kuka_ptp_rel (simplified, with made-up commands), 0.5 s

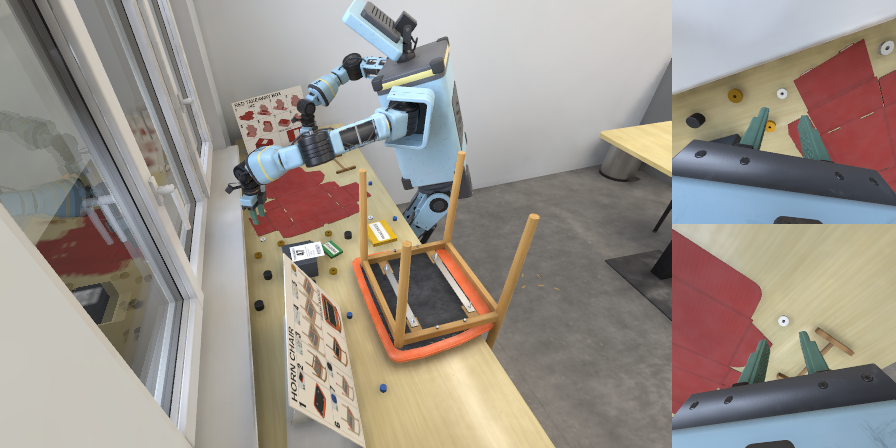R joints 110 21 -117 78 98 -65 55, 546 -138 109, 0 0 -100, -1 -100 0, 42. L joints 110 53 -119 68 102 -66 12, 542 471 115, -1 0 -100, 0 -100 0, 42. Torso joints 471. Base. Camera -108 1434 945, 26 -74 -62, -96 -28 -6

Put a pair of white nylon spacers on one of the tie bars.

R: PTP_REL {A1 -3.47, A2 -1.40, A3 -0.48, A4 -3.38, A5 -1.02, A6 1.88, A7 -1.14}
L: PTP_REL {A1 -5.43, A2 -2.41, A3 0.45, A4 -5.41, A5 1.34, A6 3.40, A7 -2.90}
SET_torso({t1 1.8})
